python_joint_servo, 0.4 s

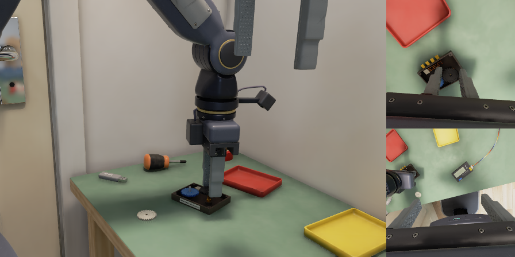R joints -47 40 -7 64 -11 90 43, 439 73 280, 0 0 -100, 0 -100 0, 110. L joints -18 35 -29 102 -6 44 -11, 464 247 39, 0 1 -100, -18 -98 -1, 31. Torso joints 438. Camera 186 -296 319, 39 88 -29, 92 -39 3
right.servo_j([-0.823, 0.701, -0.116, 1.117, -0.185, 1.564, 0.748])
right.gripper.move(0.110)
left.servo_j([-0.316, 0.619, -0.500, 1.788, -0.110, 0.760, -0.201])
left.gripper.move(0.031)
torso.move(0.438)

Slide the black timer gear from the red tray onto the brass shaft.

left.servo_j([-0.313, 0.626, -0.498, 1.788, -0.106, 0.753, -0.196])
left.gripper.move(0.021)
